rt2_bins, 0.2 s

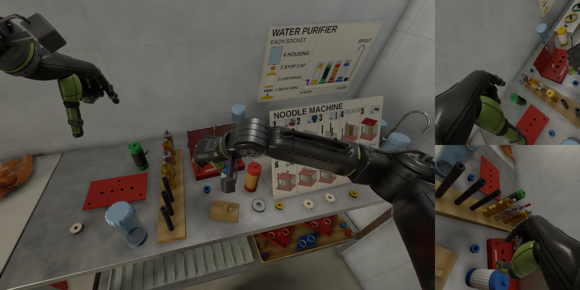R 463 39 967, 29 -6 -96, 30 95 3, 24, tips 15 20 125, 15 73 125, 6 43 74, -10 40 66, -21 39 59. L 422 262 1182, 0 -1 -100, -98 17 0, 72, tips 15 12 123, 15 -105 124, 6 -44 75, -10 -40 67, -21 -39 60. Base. Head 2 44. Camera 106 5 1402, 72 2 -69, 4 -100 0

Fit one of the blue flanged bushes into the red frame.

0 129 139 95 124 124 151 192 128 128 128 128 128 128 128 128 128 128 128 128 128 128 128 128 128 128 128 128 128 65 128 128 128 128 128 128 128 128 128 128 128 128 128 128 128 128 128 128 128 128
